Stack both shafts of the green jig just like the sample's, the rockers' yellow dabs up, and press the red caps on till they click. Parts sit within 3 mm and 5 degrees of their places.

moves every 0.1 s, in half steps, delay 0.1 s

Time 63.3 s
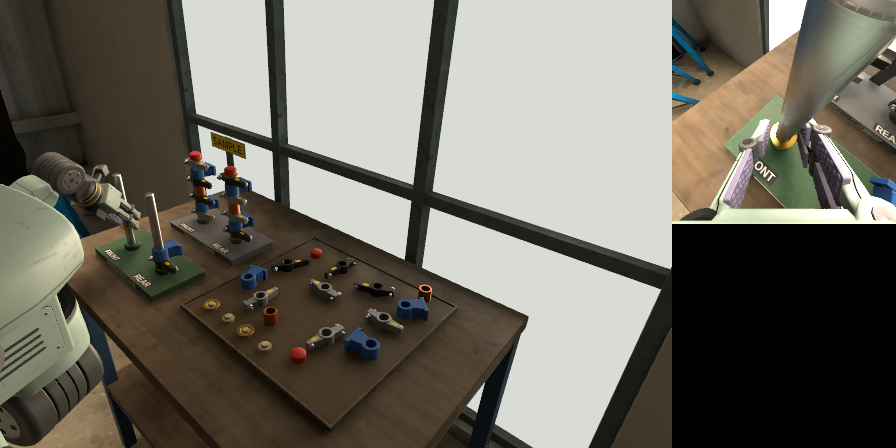C528 R371631498510576564599490496034e328623386

R500548500
R500546500
R500532500
R500518500
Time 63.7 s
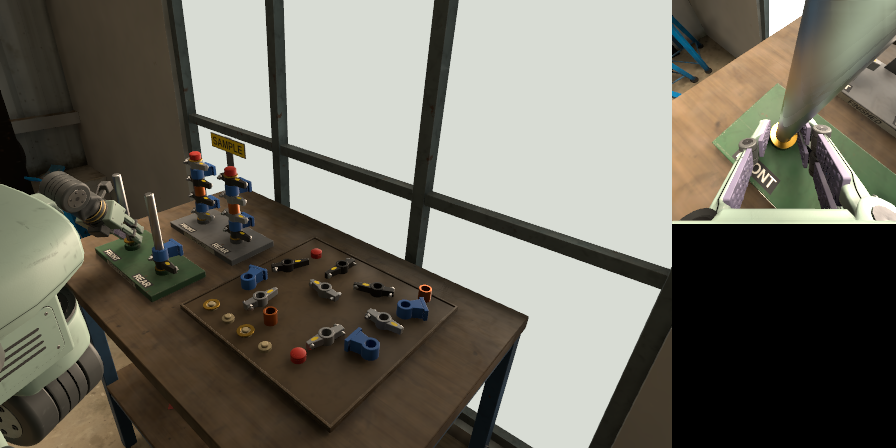C528 R371640498510576564599490496034e328629384

R500506498
R500502498500500500515
R500502500500500500513
hold
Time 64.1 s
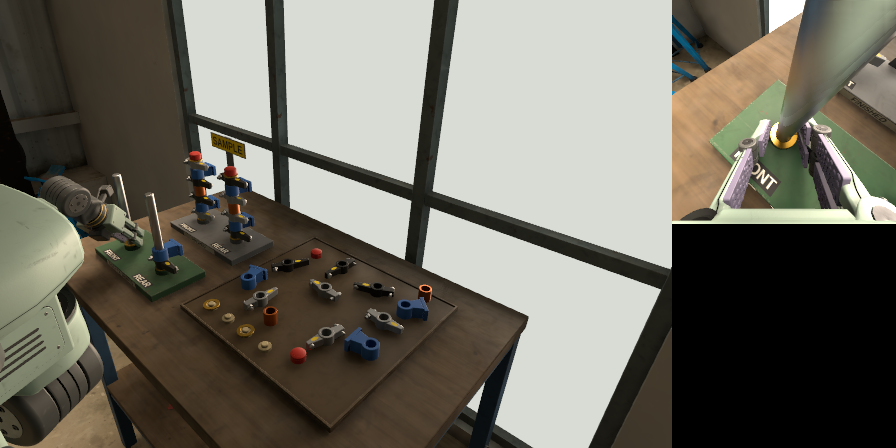C528 R371641498510576564599489496036e328629384

hold
hold
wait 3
R500492498
R499484492
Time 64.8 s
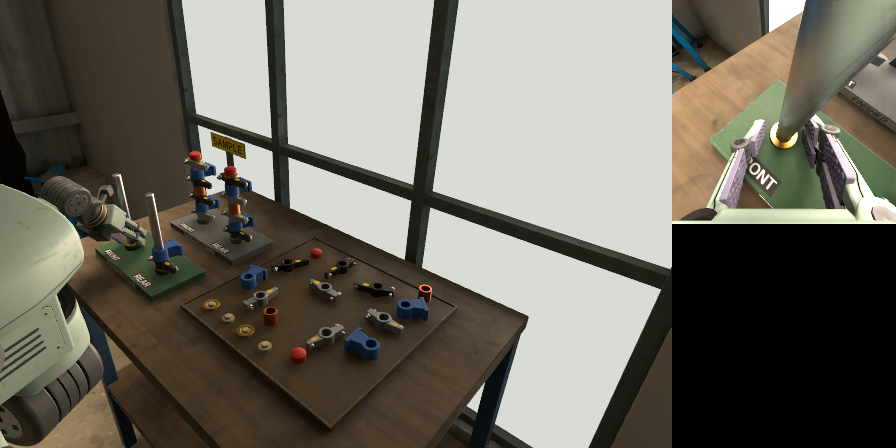C528 R371641498510576564599489496047e328629384

R496472472
R498464450
R502458419500506500500
R513462398498516500500
